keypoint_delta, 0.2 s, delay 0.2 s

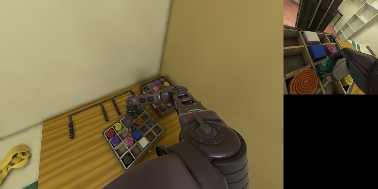R -74 650 234, 0 100 0, -31 0 -95, 31, tips 13 16 104, 20 59 106, 6 60 106, -8 34 55, -18 33 49. Base. Camera 1547, 0 78 63, 100 0 0

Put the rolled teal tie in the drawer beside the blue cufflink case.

R501511499505500519493500483t500490500i500512500m500511500r500500500l500500501 B500500500
